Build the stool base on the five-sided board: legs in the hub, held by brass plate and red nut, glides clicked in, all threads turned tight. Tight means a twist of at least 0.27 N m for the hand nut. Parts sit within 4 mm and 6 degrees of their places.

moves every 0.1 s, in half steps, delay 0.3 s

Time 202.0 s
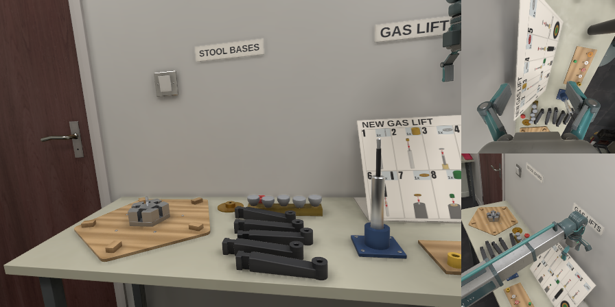C510 R654497438505600503499503400096e648447413

hold
R497500486
R495500464
R489500431
R485500401
R484500395
R486500407
R490500437
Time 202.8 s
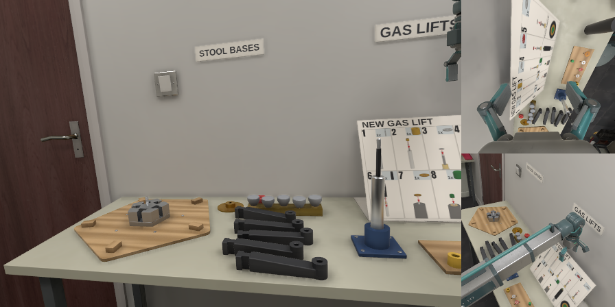C510 R654497432505600503500503400096e647447409

hold
R497500486
hold
hold
hold
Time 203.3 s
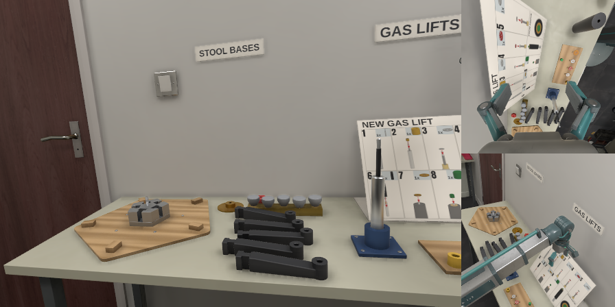C510 R651497417505600503500503400096e645448393

hold
B502500499
B505500498
B509500496
B512500494
B515500492
B519500490
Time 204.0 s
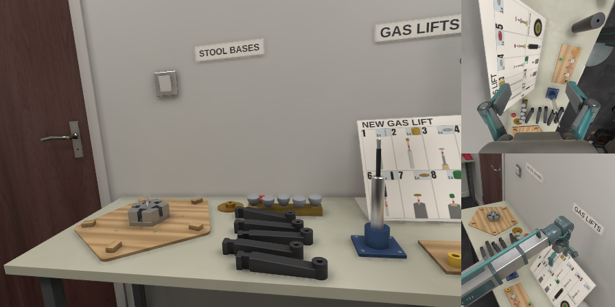C510 R651497417505600503499503400096e644448392

B522500489
B526500487
B529501486
B532501484
B535501483
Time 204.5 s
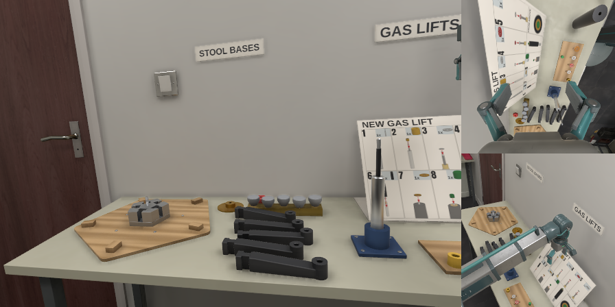C510 R647497419505600502496503400096e640448394

B539502481
B542504479
B545504478
B548504477
B551506476
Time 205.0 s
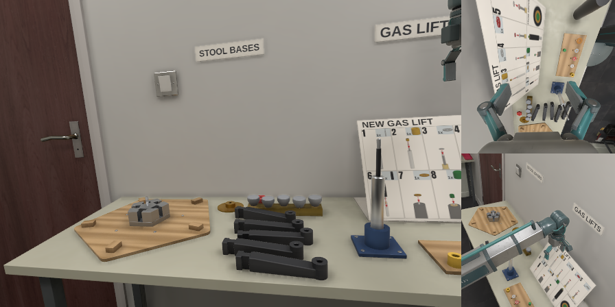C510 R640497421505600502490503401096e631448397

B554508475
B556509473
B559510472
B561511471
B563514470
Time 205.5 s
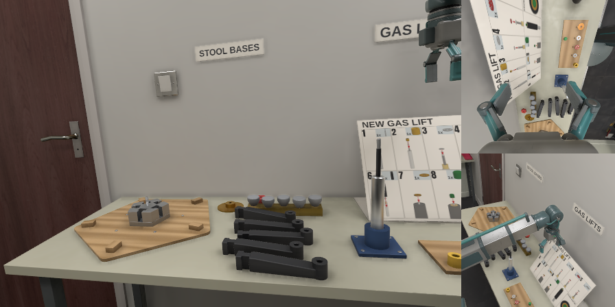C510 R628497423506600502482503402096e617448400

B565516469
B567517469
B569519468
B570522467
B570524467
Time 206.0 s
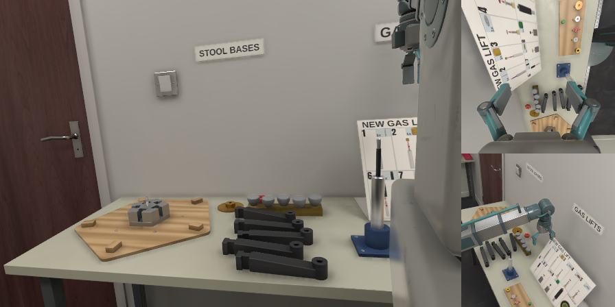C510 R613497425506600501471503404096e599448403

B571526466
B571528466
B572530465
B571532465
B571535465
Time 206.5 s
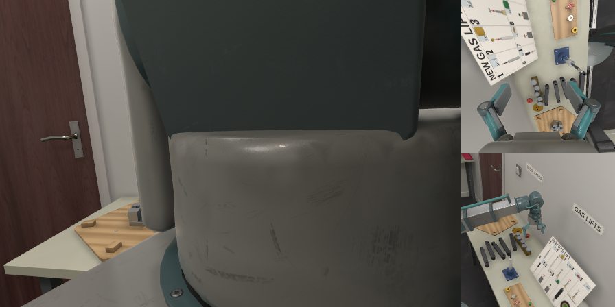C510 R593497425506600500460503408096e577448404

B570536466
B569538465
B567539465
B566541465
B564542466
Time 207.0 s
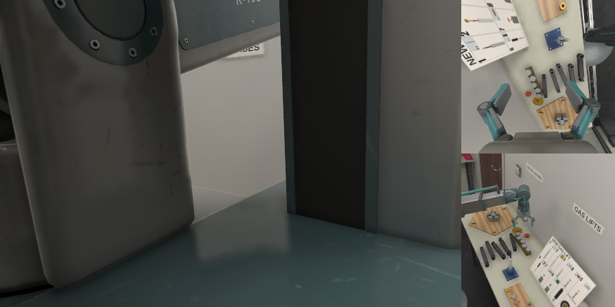C510 R570497423506600500448503414096e552448404

B562543466
B560544467
B558544468
B555544468
B552545468
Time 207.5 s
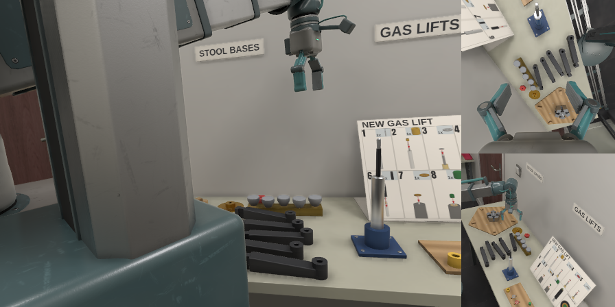C510 R546497418506600499438503422096e526448402

B550545469
B548544470
B545543471
B542543473
B539542474
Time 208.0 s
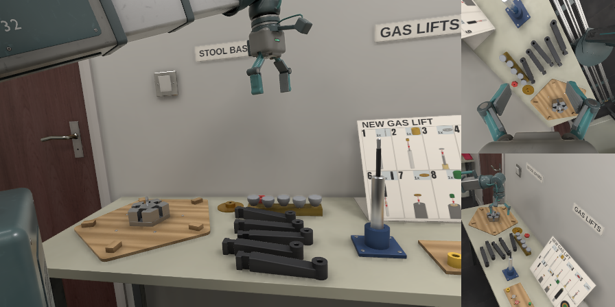C510 R523497412506600498429503429096e501448399

B536540474
B533538475
B531536477
B528535479
B525533480
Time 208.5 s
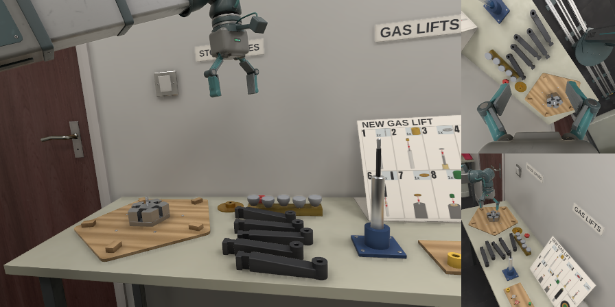C510 R502497406505600498422503437096e479448395

B523531481
B521529482
B519526484
B517523486
B514521488
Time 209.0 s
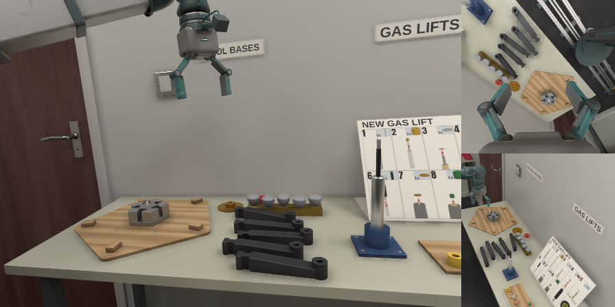C510 R487497400505600497418503443096e463448391

B512519489
B510516490
B508512492
B506509494
B504507496
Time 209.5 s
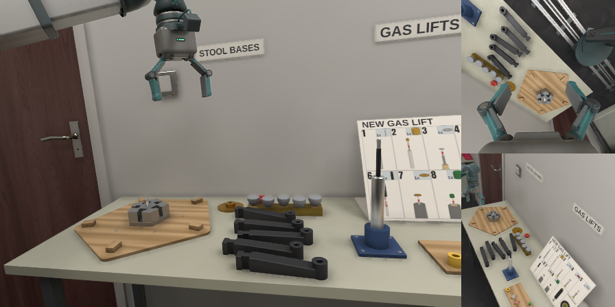C510 R476497396505600497415503447096e452448388

B503505498
hold
hold
hold
hold
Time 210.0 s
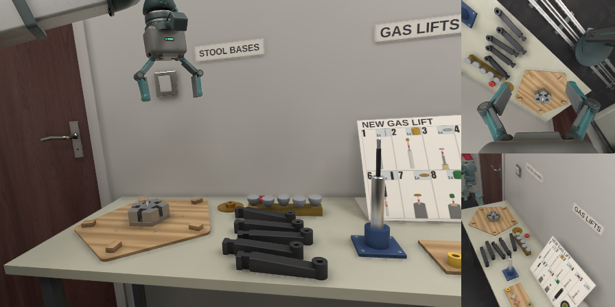C510 R472497394505600497414503449096e447448387

hold
R512522498500494500460
R527546493500486502460
R546580487500476502460
R560606484500470502460
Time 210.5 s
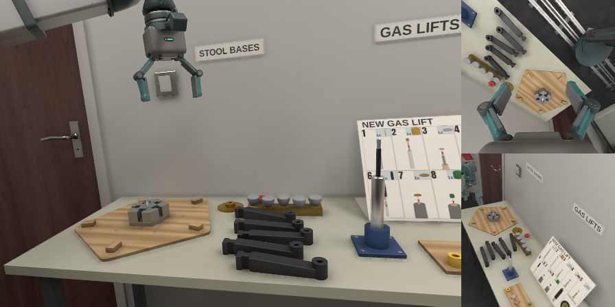C510 R472497394505600497414503449096e447448387

R568622481502464502460
R572630480502462502470
R574632480502462502500
R574632480500462502500
R574632480500462502500
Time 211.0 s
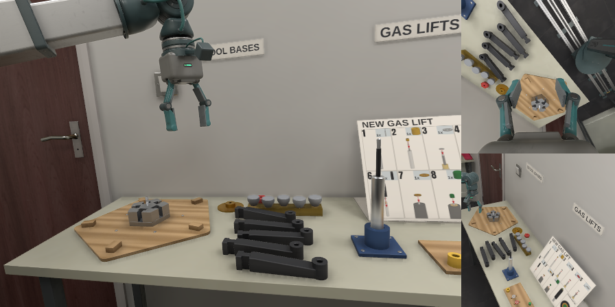C510 R481512392504600498423502437057e455461385

R574632480501462504500
R574632480501462504500
R574632480500462502500
R572632480500462502500
R570628481500464502500
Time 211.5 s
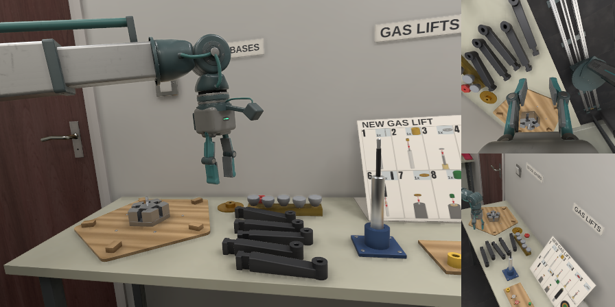C510 R495539388502600500442501419041e470483381

R560614482500468502500
R546594487500476502500
R529560492500484500500
hold
hold
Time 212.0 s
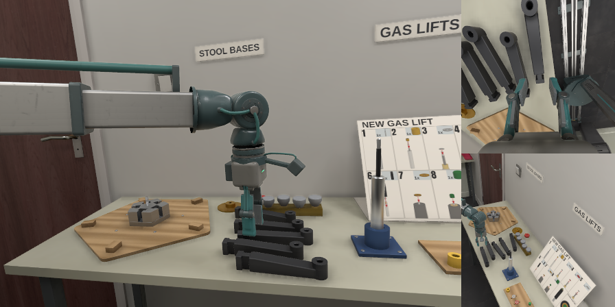C510 R509564384500600500464500407041e485505378

hold
hold
hold
hold
R502516498
R503534495
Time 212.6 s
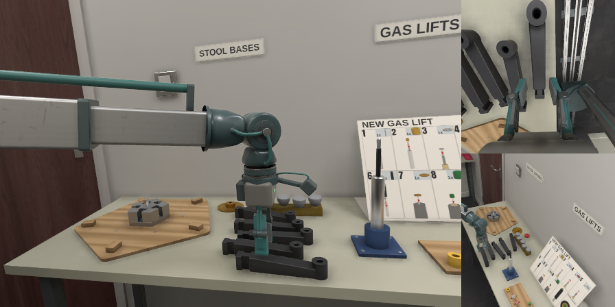C510 R513572383500600500471500404041e489512377

R503550493
R501554496
R502544498
R500532500
hold
hold
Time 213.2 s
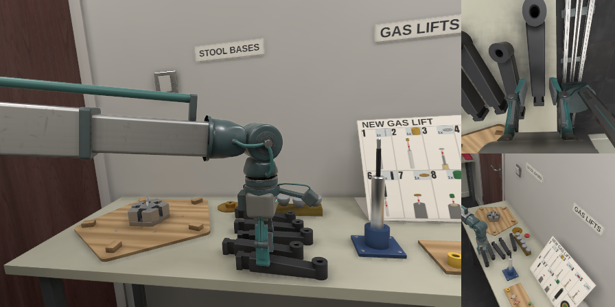C510 R513578382500600500471500404041e489517376

hold
R500500500500500500460
hold
hold
hold
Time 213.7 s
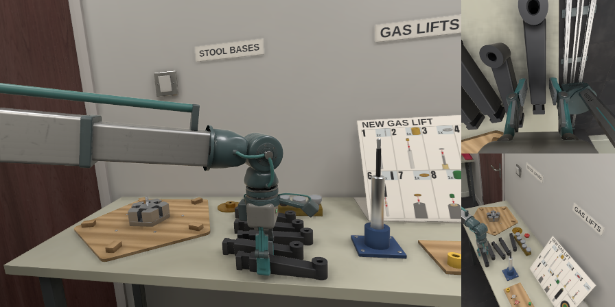C510 R513582382500600500471500404041e489521376

hold
hold
hold
hold
R500476500
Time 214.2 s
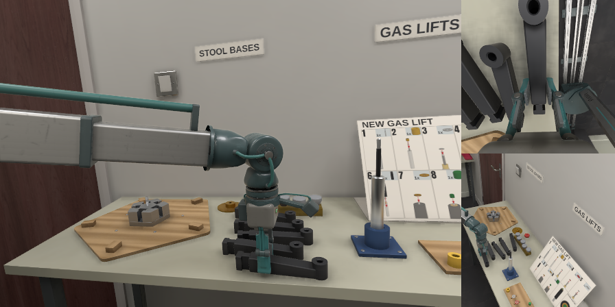C510 R513582382500600500471500404028e489521376

R498446502500502500500
R493406505500506500500
R482380512500514500500
R464386525500526500500
R448408536500540500500
R437440543500548500500
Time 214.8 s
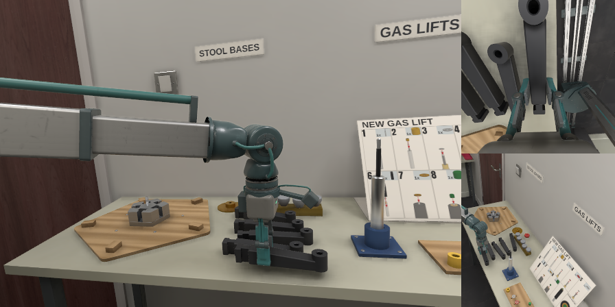C510 R513576383500600500470500405027e489515376

R432464548500552500500
R432482548500552500500
R432492548500552500500
R432496548500552500500
R432498548500554500500
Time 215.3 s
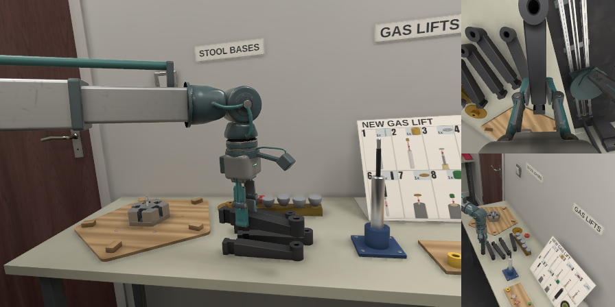C510 R504559389500600500447500415027e480500382

R430498548500554500500
R430498548500554500500
R430496548500552500500
R432496548500552500500
R432496548500552500500
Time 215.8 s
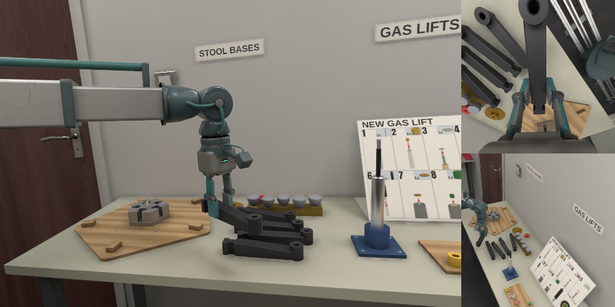C510 R490558399500600500420500440027e467499390

R432496548498554500500
R430498548500554500500
R430498548500554500500
R430498548500554500500
R432496548500552500500
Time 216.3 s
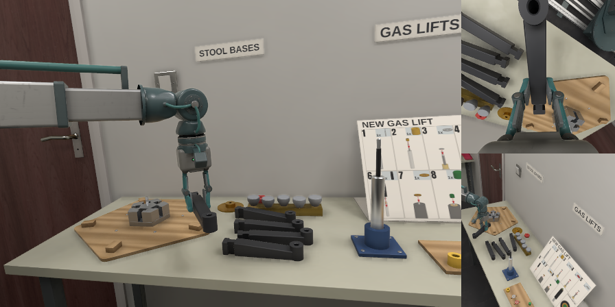C510 R476557408500600500404500472027e454499397

R432496548500552500500
R430496548500552500500
R430496548500554500500
R430498548500554500500
R432498548500554502500
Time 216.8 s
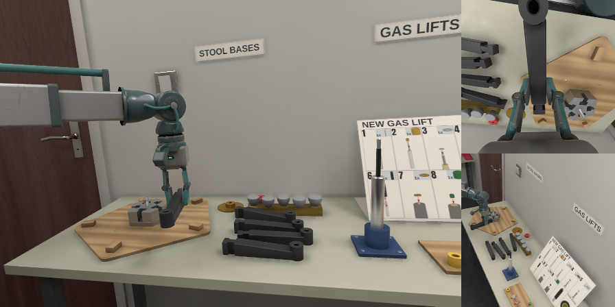C510 R463557418500600500400500509027e441499405

R432498548500554502500
R432496548500552502500
R429496546500552500500
R430496548500552500500
R430496548500554500500
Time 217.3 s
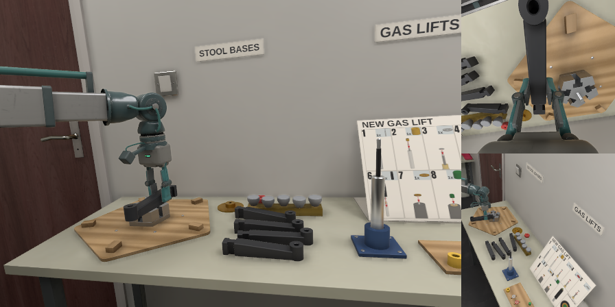C510 R449557427500600500410500544027e429498413

R432496548500554500500
R432498548500554500500
R432498548500552500500
R432498548500552502500
R430498548500552502500
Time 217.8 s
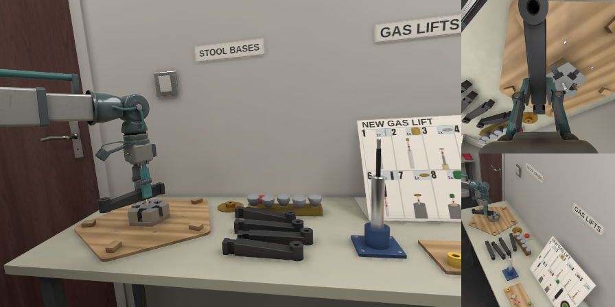C510 R435557437501600500432500573027e417498420

R429502546500554502500
R429514546500554500500
R433528545500552500500
R446548539500542500500
R462558528500530502500
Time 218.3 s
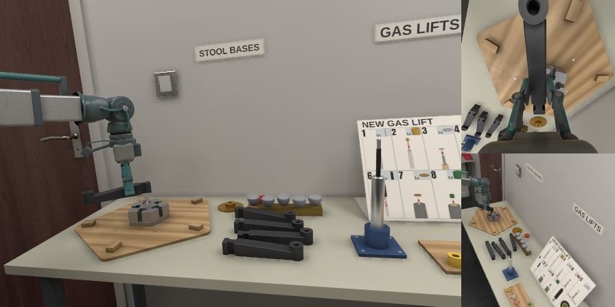C510 R422557446500600500462500593027e405498428

R478548514
R489528506500508502500
hold
hold
hold
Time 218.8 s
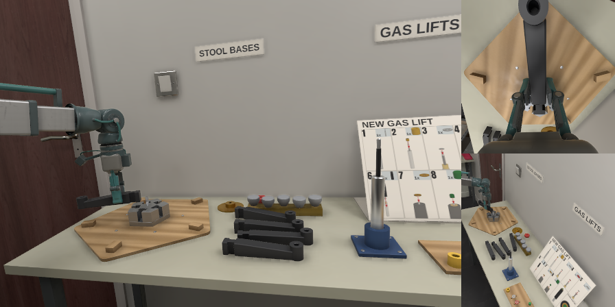C510 R412565453500600500489500599027e397505434

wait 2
R498504500
R496512499
R494520499
R496526499
R498532500
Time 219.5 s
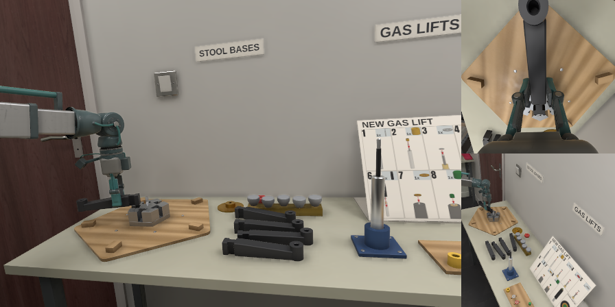C510 R411567454500600500490500599027e396507434

R500538500
R500536500
R500530500
R500518500
hold
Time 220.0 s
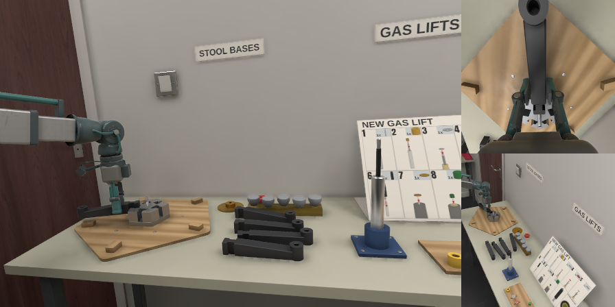C510 R410573454500600500490500599027e396511434

hold
hold
R500500500500500500514
hold
hold
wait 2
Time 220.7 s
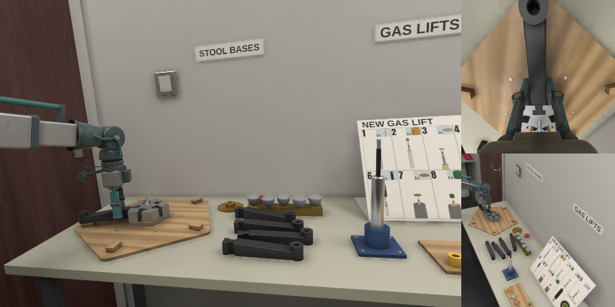C510 R410576454500600500490500599027e396515434

hold
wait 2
R500478500
R504452497
R522424490502502498500
R549414480501504494497
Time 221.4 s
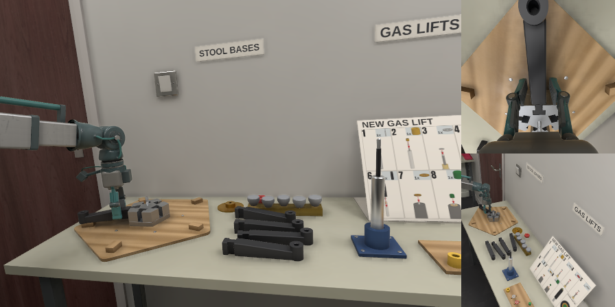C510 R410576454500600500490500599042e396515434

R583426466502504487500
R610450457501506482500
R626474447502506479500
R634490446502506477500
R636500444502506477500
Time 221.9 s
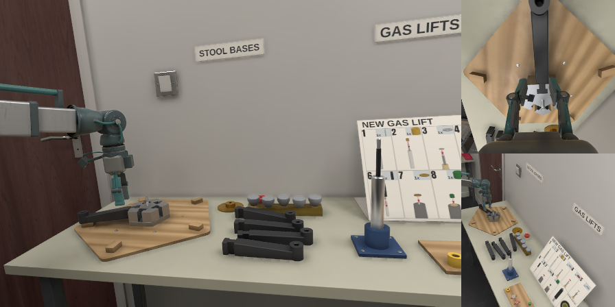C510 R416564451503600501491500600039e400504432

R638506443500506478500
R638508443500506478500
R638508443499508476500
R636508444499508476500
R636508444499508476500
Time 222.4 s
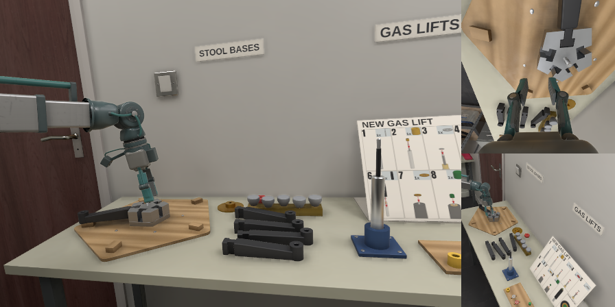C510 R442561441517599501495499600039e415502423

R638508443500506478500
R638508443500506478500
R638508443500506478500
R636508444499506476500
R636510444497506476500
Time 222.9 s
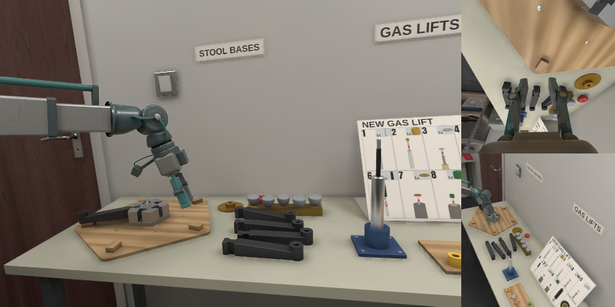C510 R469563429532595500500500600039e431506415

R636512444498506478500
R634518444498508478500
R628524447500508478500
R607532455499506482500
R579538467499504486500
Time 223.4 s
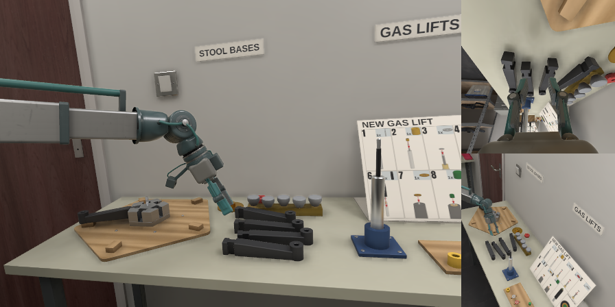C510 R496565418546589498504500600039e449510407

R547530479
R522518490
hold
hold
hold
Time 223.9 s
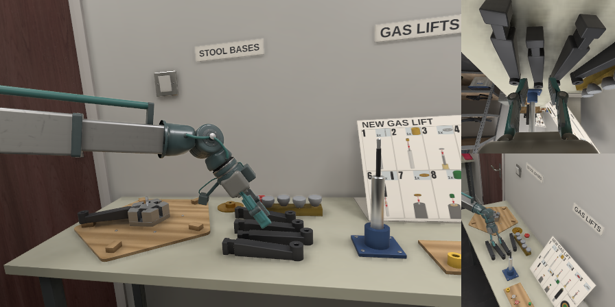C510 R516571410555583496508500600039e463519402

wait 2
R500518502
R498536502500500498500
R500552502
R500554502
R500544502
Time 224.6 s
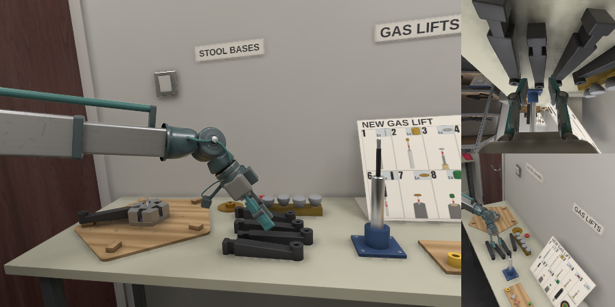C510 R517572409556583495508500600039e464520401

R500532500
hold
hold
hold
R498502500500500500461
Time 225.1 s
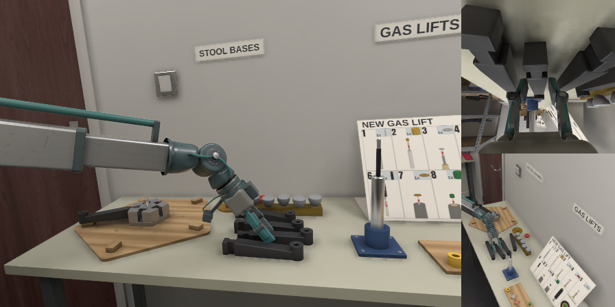C510 R518581410557582495508500600039e464528402

hold
hold
R500500500
hold
hold
hold
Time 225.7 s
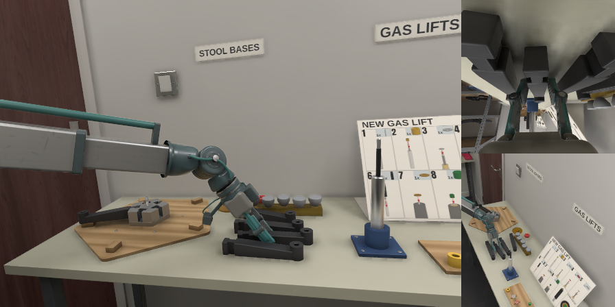C510 R517582410557582495508500600032e463529402

hold
R500476500
R500448502
R493410505500494500500
R482384514500488500500
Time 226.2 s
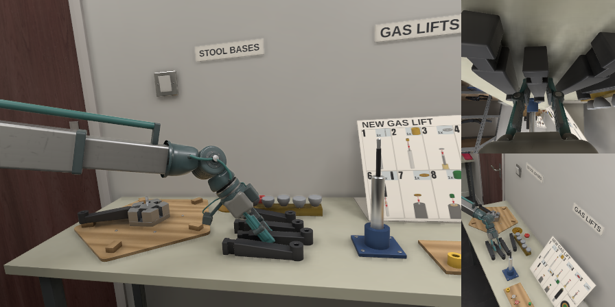C510 R517582410557582495508500600027e463529402

R461388528500476500500
R441406544500464500500
R427436555500454500500
R421462558500450498500
R420480560500448498500
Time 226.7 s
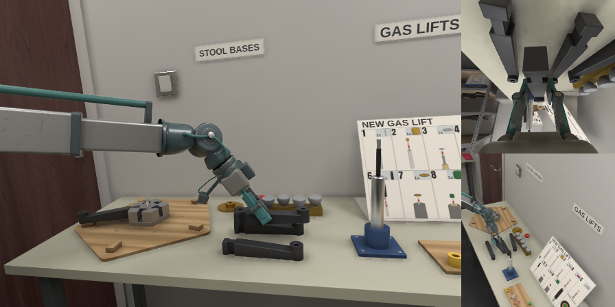C510 R515566411556583498503500600027e461515402

R419490558502448500500
R418494560502448500500
R418496560502450500500
R418498560500450500500
R418498559500448500500
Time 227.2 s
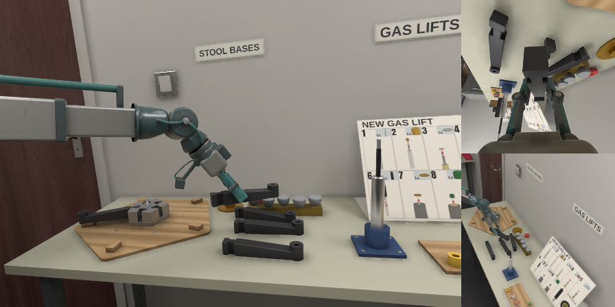C510 R500558423554582516470500596027e448508402

R418498559500448500500
R418496559500448500500
R418496559500448500500
R418496560500448500500
R416496559502448500500
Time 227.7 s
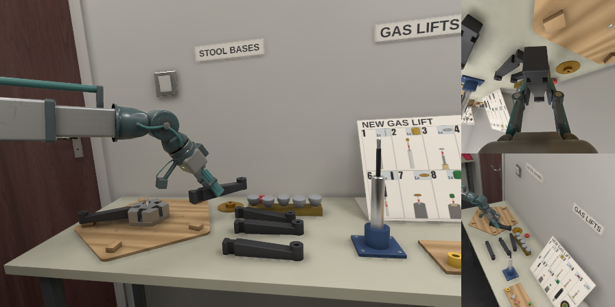C510 R484557434545582534439500580027e437507402

R418496559502448500500
R418496559502448500500
R416496559500448502500
R418496559500448500500
R415496557500448500500
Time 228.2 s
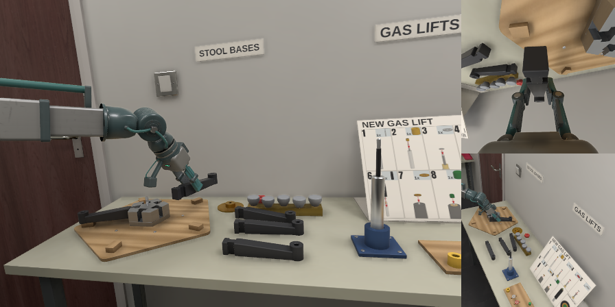C510 R468557446531582548416500554027e430507405

R417496557500448500500
R417496557500448502500
R418496559502448502500
R417498557502450502500
R415500557502450500500
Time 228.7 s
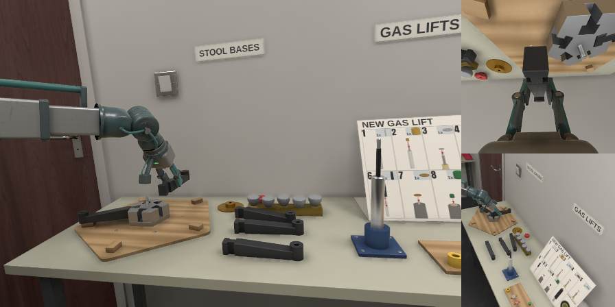C510 R451556458512583555402501521027e425506412

R415504557500448500500
R415516557500448500500
R421530554500450500500
R435548543500460500500
R455556529500472502500
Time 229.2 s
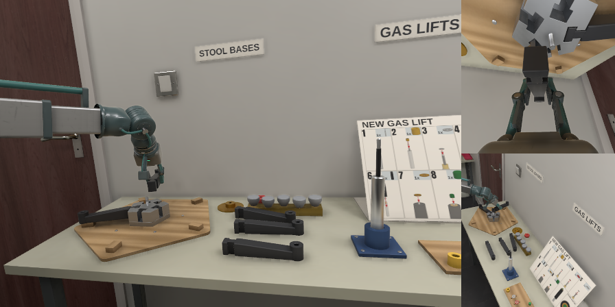C510 R435556469492582556401500486027e421506421

R475546517
hold
hold
hold
hold
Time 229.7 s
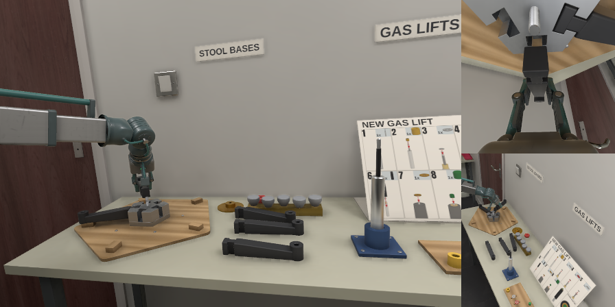C510 R423565478478582552408500461027e418514431

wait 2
R500508498502500500500
R500516498
R500524498
R502528498
R502534498
